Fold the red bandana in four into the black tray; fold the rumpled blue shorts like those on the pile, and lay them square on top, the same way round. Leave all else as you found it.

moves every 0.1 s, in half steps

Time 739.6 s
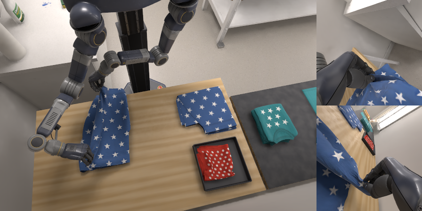C567 R423732285532590469595472515000t516536623i521549625m503546625r488547621l472549609e397707366 L420740385499594466599495484000t516457624i522448626m504452626r487453622l472451610e505723430

hold
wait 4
R497502501 L501502503
R493506501 L498504503
R488512500498502499500 L495508502500502500500
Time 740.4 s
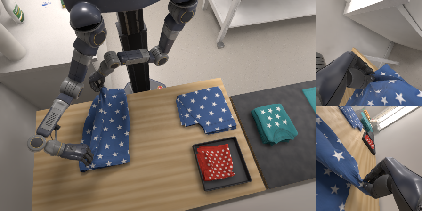C567 R422733285532590469595472515000t516536623i521549625m503546625r488547621l472549609e397706365 L419741385499594465599495484000t516457624i522448626m504452626r487453622l472451610e505723430

R484518500 L491510500500504500500
R479524500 L491512500500506500500
R476526498498502499500 L488516500500506500500
R476528498 L487516499498506499500
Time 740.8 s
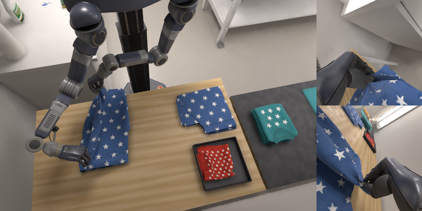C567 R417739284532589468595471514000t516536623i521549625m503546625r488547621l472549609e396706365 L416744385498594466598494479000t516457624i522448626m504452626r487453622l472451610e504722429

R476528498498500499500 L487516499498506499500
R476528498497500498500 L488516500500506500500
R476528498 L488516500500506500500
R476530498498502499500 L488516500500506500500
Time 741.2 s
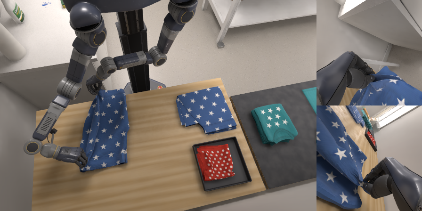C567 R411746283534588467594469514000t516536623i521549625m503546625r488547621l472549609e395704364 L413748384497594465597494475000t516457624i522448626m504452626r487453622l472451610e503722428

R476528498 L488516500500506500500
R478524499497502501500 L488514500500504500500
R482520499497502501500 L490512501500504500500
R487514499 L495508502500504500500
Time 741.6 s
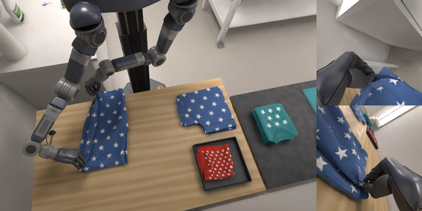C567 R407752282534588465594469513000t516536623i521549625m503546625r488547621l472549609e394701361 L411751384497594466596493472000t516457624i522448626m504452626r487453622l472451610e502721427

R491506500 L497504501
R497502501 L499502502
R501500503
hold
hold
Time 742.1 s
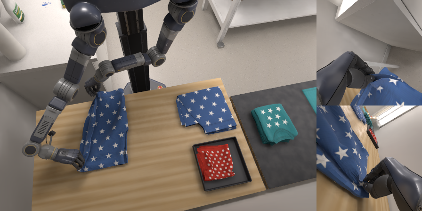C567 R406753282533588465594469513000t516536623i521549625m503546625r488547621l472549609e394700360 L410752384496594466596493471000t516457624i522448626m504452626r487453622l472451610e501721427

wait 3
Rt504537481 Lt505462477
Rt503527488i498487493m501498497r499506501l499506501 Lt503473486i498516493m501504496r500495501l499495500
R499496502t500504498i500507500m500515501r499514501l498514501 Lt501498497i499496500m500490499r500489501l499486501
Rt499486501i499520500m500526502r499525502l500520500 Lt499516500i499486499m500483500r499481500l500479500
Rt499482502i499518500m501521501r500517500 Lt499520501i499483500m500486500r501486500l501485500
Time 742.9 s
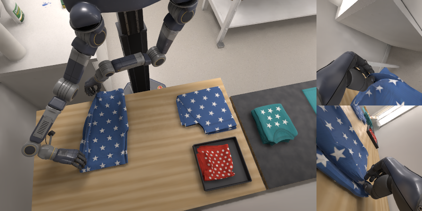C567 R405753282533588465594469513008t516536623i522557625m503561626r486562623l471563610e394699359 L410752384496594466596493471002t516460623i521443626m504443625r487441622l471437610e501721427

Ri498517500r501511499l501509500 Lt499518501i499486499m500486500r501491499l501494499
Rt500494500i499507500m500503499l501506500 Lt500507500i500494499m500493500r501495500l501497499
Lt500501500i500500499r500497500
Li500501500
hold
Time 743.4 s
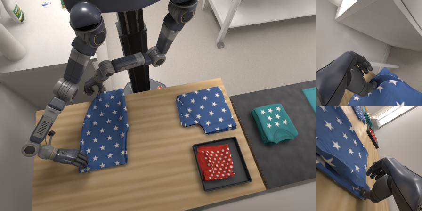C567 R405753282533588465594469513036t515521624i521572625m504572625r487573622l472574610e394699360 L410752384496594466596493471030t515476624i521431625m504431625r488431622l472429609e501721427

hold
R501498503 L500498504
R499496502 L499496506
R495492502 L498494508
R492490502 L496492511
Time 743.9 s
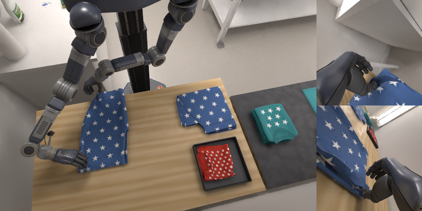C567 R404752282533588465594470513036t516521624i521572625m504572625r487573622l472574610e394699359 L410751384496594466596493471030t515476624i521431625m504431625r488431622l473429609e501721427

R491484504 L496490516
R491476504 L495486518
R490466506 L497480521
R491460509 L498472524
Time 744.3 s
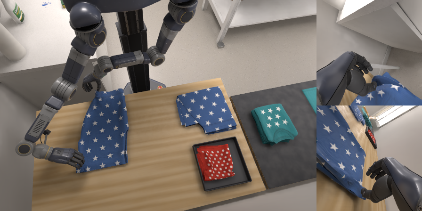C567 R402747282533588465594470513036t516521624i521572625m504572625r487573622l472574610e392698360 L409747388496594466596493471030t515476624i521431625m504431625r488431622l473429609e501720427

R493454512e484500516 L502466524
R495448513 L504460521
R497448514 L506458517
R498452515 L508456514
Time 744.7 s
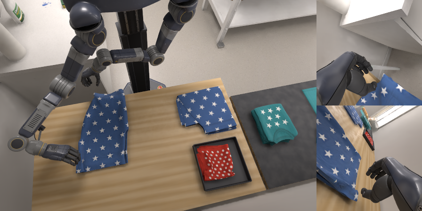C567 R400736284533588465594470513036t516521624i521572625m504572625r487573622l472574610e390699363 L409739392496594465596494471030t515476624i521431625m504431625r488431622l473429609e500720428

R499462511 L508464511
R501472507 L504474509
R502484505 L503486506
hold
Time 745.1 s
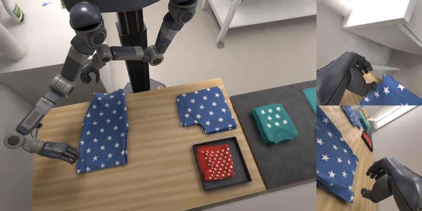C567 R400731285533588465594470513036t516521624i521572625m504572625r487573622l472574610e389699365 L410734393496594465596493471030t515476624i521431625m504431625r488431622l473429609e499719427

R501498503
hold
hold
hold
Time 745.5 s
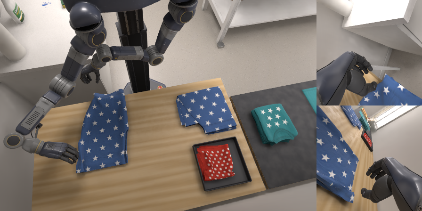C567 R400731285533588465594469513036t516521624i521572625m504572625r487573622l472574610e389699364 L410734393496594466596493471030t515476624i521431625m504431625r488431622l473429609e499719427

hold
hold
R505496503500502500500 L507498504502498501500t500505500i500495500m500495500r500495500l500495500
R509496505502504501500 L515498506503494504500t500513500i500487500m500487500r500488500l501490500
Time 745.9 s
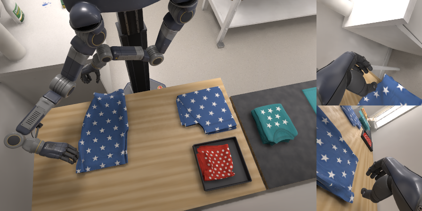C567 R401731285533588465594469512036t516521624i521572625m504572625r487573622l472574610e389700365 L411734394496594466596494472036t515478624i521428625m504427625r488428622l473426609e499720427

R511498509503506504500 L525500509505488507500t500520500i500480500m500481500r500483500l500483500
R515500511503510506500 L532500513507484513500t500517500i500483500m500483500r500485500l500485499
R521498512506514506500 L537500516509482517500r500489500l500492499
R524498514508514507500 L542500519511478518500l500496499
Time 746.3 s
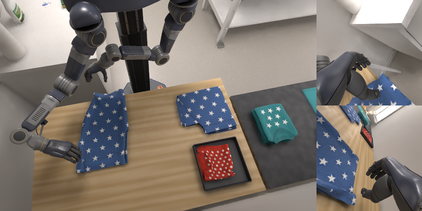C567 R404731287526590466596473503036t516521624i521572625m504572625r487573622l472574610e391704369 L418734396490595471599506485074t515497624i521409625m504408625r488409622l473409608e507724431

R524500514508516507500 L545502518510476519500m500499500l500497499
R524502514509516508500 L545504518509476521500
R526502515509516508500 L543504517509478521500
R526502515509518508500 L541504516507478520500
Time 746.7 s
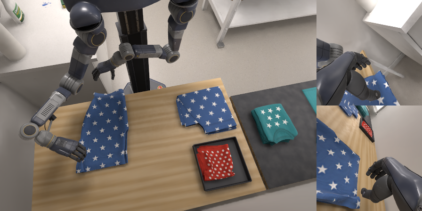C567 R409732290517594470597479490036t516521624i521572625m504572625r487573622l472574610e394709373 L427735400480595475598522503075t515498624i521408625m504408625r488408622l472406608e523727438

R526502515510518506500 L539504517506478522500
R526502515510518506500 L538504519505478524500
R528504516510520506500 L538508519503478523500
R528508516510522506500 L537512516502476522500
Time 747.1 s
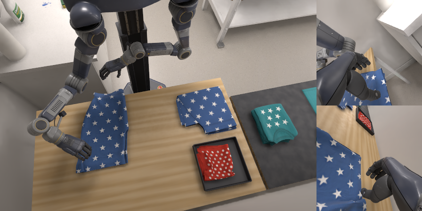C567 R414734293508597476595485473036t516521624i521572625m504572625r487573622l472574610e398714377 L435736403468591474590537521075t515498624i521408625m504408625r488408622l472406608e541727445

R528510516513522505500 L537516516501478523500
R528512516514522503500 L535518515500478525500
R528514516512522502500e514514517 L535520515498478524500
R527516517512522502500 L531522518496478523500
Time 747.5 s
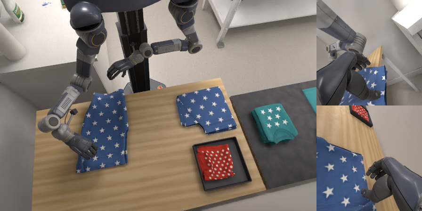C567 R420737296502599485590491456036t516521624i521572625m504572625r487573622l472574610e402717381 L442740406457584467577553534075t515498624i521408625m504408625r488408622l472406607e557722452

R523514515511520501500 L526520515496482519500
R520510513509516500500 L519516511496486516500
R516510512509512500500 L519514506495488513500
R513510510509512500500 L517518510497492510500
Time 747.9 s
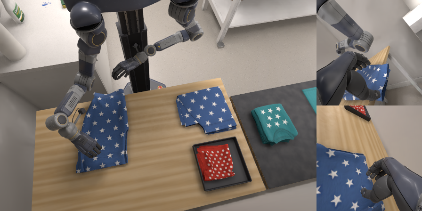C567 R424740299501600492584495446036t516521624i521572625m504572625r487573622l472574610e405720384 L446743408452578460568562540075t515498624i521408625m504408625r488408622l472406607e559716471

R511506509506510501500 L514520512499494506500
R510504506504508500500 L507512508498494508500e391434629
R509506508504508500500 L503502504497492510500e399442590
R509506508504508500500 L506502501495492509500
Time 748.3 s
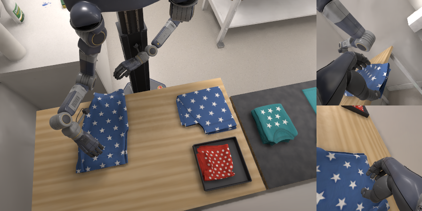C567 R426741301500600497580498440036t516521624i521572625m504572625r487573622l472574610e407721385 L447746410449574456561567543075t515498624i521408625m504408625r488408622l472406607e540703496

R510506506504508500500 L508506502496494507500
R510506506504508500500 L510510503498494508500
R509504505503506499500 L510508503497494505500
hold
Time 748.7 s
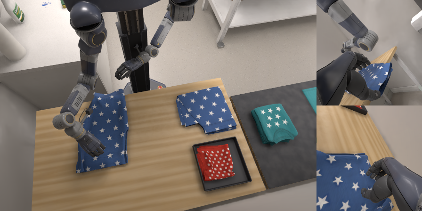C567 R428743301500600499577500436036t516521624i521572625m504572625r487573622l472574610e408721386 L449747410448571452556570543075t515498624i521408625m504408625r488408622l472406607e530697501

hold
hold
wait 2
R501500503 Le495498502
Re501494503 Le491492500
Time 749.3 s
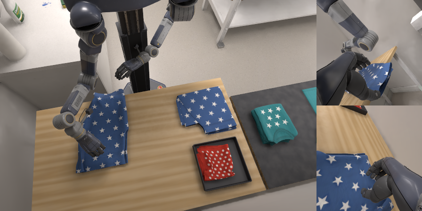C567 R428743301500600499577499436036t516521624i521572625m504572625r487573622l472574610e408722386 L449747410448571452557570543075t515498624i521408625m504408625r488408622l472406607e530697501

R499500502e503486506 Le489488496
Re507478508 L502502501e488482493
Re509474509 Le484478491
Re509470509 Le483476490
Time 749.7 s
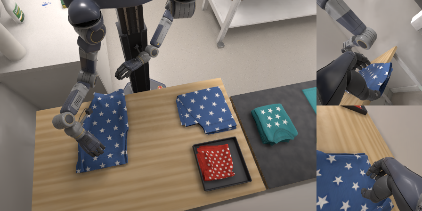C567 R427743301500600499577499436036t516521624i521572625m504572625r487573622l472574610e409717388 L449747410448571452556570543075t515498624i521408625m504408625r488408622l472406607e527693500

Re510468510 Le484474488
Re510468510 L499500502e485474489
Re509468509 Le486476488
Re508472507 Le488480489
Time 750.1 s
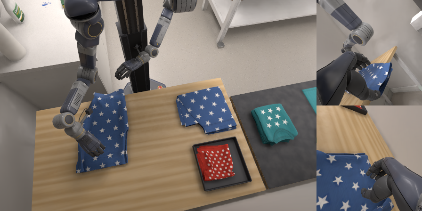C567 R427743301500600499577499436036t516521624i521572625m504572625r487573622l472574610e411710390 L449748410448571452556570543075t515498624i521408625m504408625r488408622l472406607e524687498

R502498501e504476505 L502498501e491484491
Re503484504 Le494488494
hold
hold
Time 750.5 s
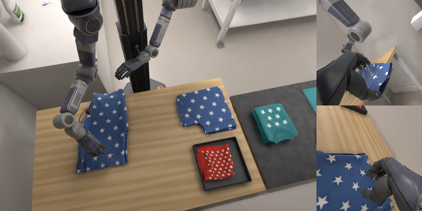C567 R427743301500600499577500436036t516521624i521572625m504572625r487573622l472574610e412707390 L449748410448571452556570543075t515498624i521408625m504408625r488408622l472406607e522685497

hold
hold
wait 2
L501498498 B499501499
L501498494 B497502498
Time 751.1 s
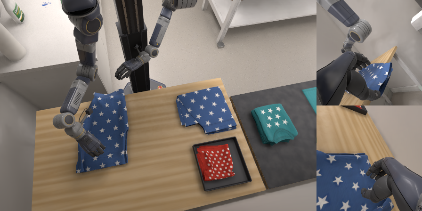C567 R427743302500600499577499436036t516521624i521572625m504572625r487573622l472574610e412707391 L449747410448571453557570543075t515498624i521408625m504408625r488408622l472406607e522685497

L501500489 B495503497
L500500488499498502500 B494503496
L499498486 B492504495
L499498481500498500500 B491505494
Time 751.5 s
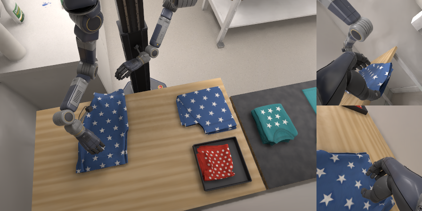C567 R426743305500600499576500435036t516521624i521572625m504572625r487573622l472574610e412707394 L449747410448571453556571543075t515498624i521408625m504408625r488408622l472406607e523687497

L499498477500496500500 B490506494
L500500475 B489507493
L500500472500496500500 B488507492
L501498470 B487508492
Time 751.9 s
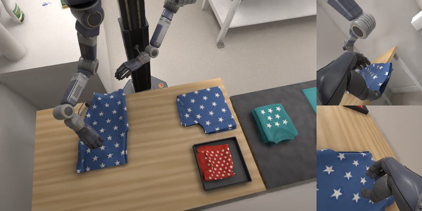C567 R425743311500600499575500433036t516521624i521572625m504572625r487573622l472574610e412707401 L449748409448571453556570543075t515498624i521408625m504408625r488408622l472406607e525690499

L499498469500496500500 B487508492
L500498468 B486508491
L500500468500496500500e492512482 B486508491
R501498503 L499500469e489512482 B486508491
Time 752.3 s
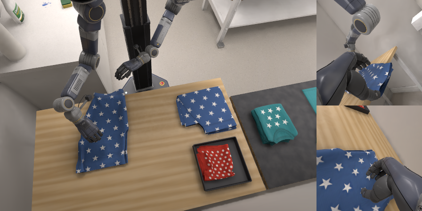C567 R422743320500600499573500431036t516521624i521572625m504572625r487573622l472574610e412706410 L449747410448571453556570544075t515498624i521408625m504408625r488408622l472406607e527693500

L501500469500496500500e492514482 B487508492
L500498468 B487508492
L499498469499496502500 B487507492
L501500473 B488507492
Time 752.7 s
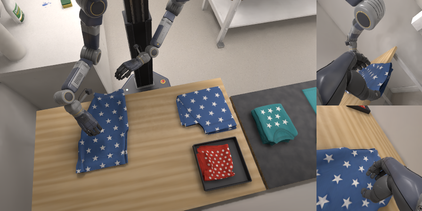C567 R421743328500600499571500429036t516521624i521572625m504572625r487573622l472574610e413707418 L449747410448571453556570544075t515498624i521408625m504408625r488408622l472406607e529696501

L499498477500498500500 B489507493
L498498478500498500500 B490506493
L500500479500496500500 B491505494
L501500482 B493504495
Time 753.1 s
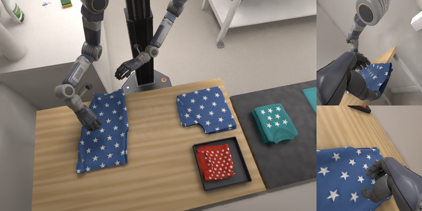C567 R419743334500600499569499428036t516521624i521572625m504572625r487573622l472574610e413707424 L449748410448571453556570544075t515498624i521408625m504408625r488408622l472406607e531699502

L501498487 B494503496
L501498489 B495503497
L500500496
L501500498 B499501499
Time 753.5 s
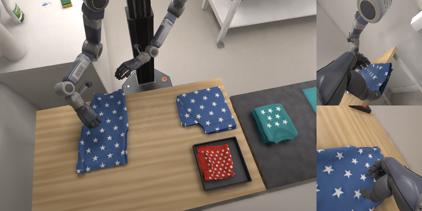C567 R419743337500600499569499427036t516521624i521572625m504572625r487573622l472574610e414707427 L449747410448571453556570543075t515498624i521408625m504408625r488408622l472406607e532700502

hold
hold
hold
hold
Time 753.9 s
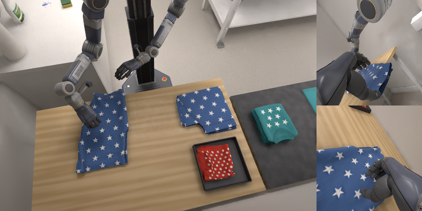C567 R418743337500600499569500427036t516521624i521572625m504572625r487573622l472574610e414707428 L449748410448571453556570543075t515498624i521408625m504408625r488408622l472406607e532700501

hold
Le512504495
Le526508487
Le533510482
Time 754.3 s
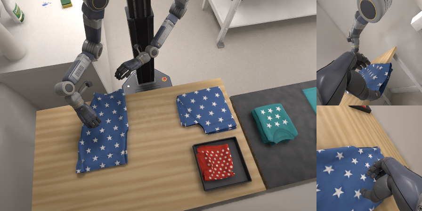C567 R418743337500600499569499427036t516521624i521572625m504572625r487573622l472574610e414707427 L449747410448571453556570543075t515498624i521408625m504408625r488408622l472406607e535701500

Le531510481
Le529510482
R503498502 L501502503
R506498501 L503506504498496503500e496500503
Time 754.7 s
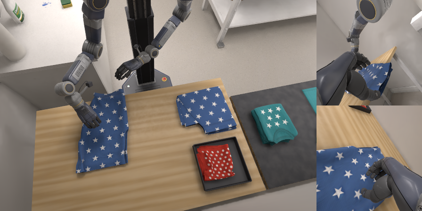C567 R419743337500600499569500427036t516521624i521572625m504572625r487573622l472574610e414707427 L449748410447571453556571543075t515498624i521408625m504408625r488408622l472406607e540703497

R511498501 L504512505496492507500
R518500501 L504516505492488509500
R526500499 L505522503491484511500
R533502498 L505528503490480513500
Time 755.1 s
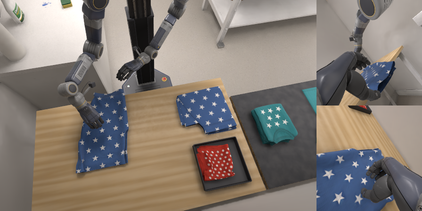C567 R423743336500600499569499427036t516521624i521572625m504572625r487573622l472574610e414707427 L450752410448564444546577545075t515498624i521408625m504408625r488408622l472406607e533701500

R536504497502502501500 L504530500488478514500
R539504496 L504528497489480512500
R537502495 L502524497492482509500
R537504495 L500518496493484508500
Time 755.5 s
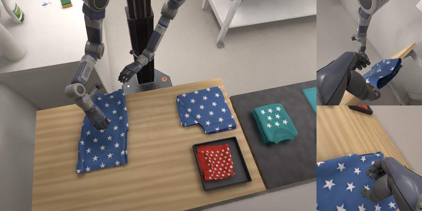C567 R431744335500600500568501427036t516521624i521572625m504572625r487573622l472574610e416707427 L450758408452555432532583545075t515498624i521408625m504408625r488408622l472406607e522700498

R537506495 L497514494494484506500
R539508496 L496514491495484504500
R537508495 L494512490495486504500e474504472
R537508495 L492510489496490503500e483506470
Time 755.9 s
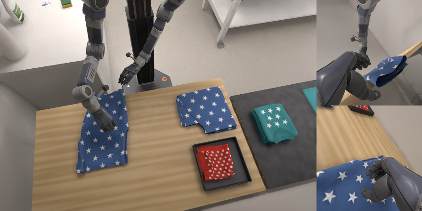C567 R439746334500600500568500427036t516521624i521572625m504572625r487573622l472574610e418708426 L449760406459551425524586545075t515498624i521408625m504408625r488408622l472406607e514701493

R537508495 L493508484497492501500e487508470
R536510497 L489504478e492510470
R533512498 L488502473e494510469
R528510500 L486500472e492508470
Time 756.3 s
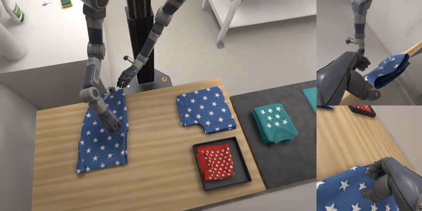C567 R446749333500600500568501427036t516521624i521572625m504572625r487573622l472574610e419707425 L447761400461550423523586545075t515498624i521408625m504408625r488408622l472406607e512703486

R523508499 L485500473e489506471
R518508501 L486500476e485504473
R512506502 L488498480e485502478
R508504502 L492498486499500502500e488500484
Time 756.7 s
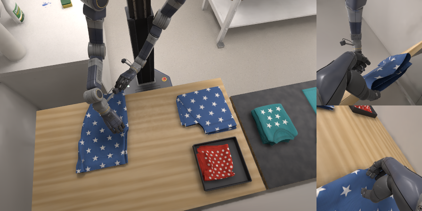C567 R449751333500600500568500427036t516521624i521572625m504572625r487573622l472574610e419708425 L444761394461550423523586545075t515498624i521408625m504408625r488408622l472406607e510703480

L497498494e492502489
R503498502 L498498499e497500496
hold
hold
hold
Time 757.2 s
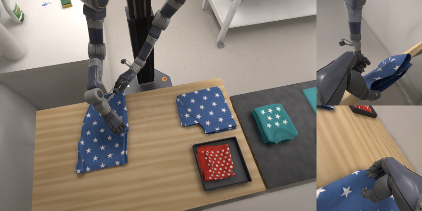C567 R450751333500600500568500427036t516521624i521572625m504572625r487573622l472574610e420708425 L443761394460550423523587545075t515498624i521408625m504408625r488408622l472406607e509703479

L502502501
L503504504
L503506504
L503508504
